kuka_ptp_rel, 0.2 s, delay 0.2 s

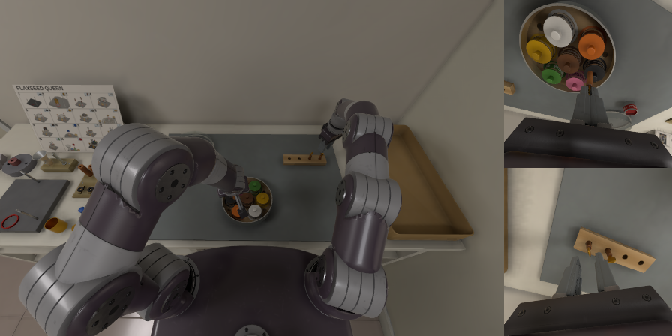R joints 15 57 14 51 4 54 -50, 599 -322 107, 6 4 -100, -54 84 0, 26. L joints -32 -10 57 107 -56 17 96, 361 66 144, 35 7 -94, -20 98 -1, 4. Torso joints 721. Base. Head 0 55. Camera 15 -1 787, 57 0 -82, 0 -100 0

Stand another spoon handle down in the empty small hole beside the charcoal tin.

R: PTP_REL {A1 0.00, A2 -0.12, A3 0.10, A4 0.15, A5 0.00, A6 -0.15, A7 -0.01}
L: PTP_REL {A1 0.20, A2 -0.43, A3 0.65, A4 0.32, A5 -2.06, A6 -0.28, A7 1.94}
L: GRIP(5.6)
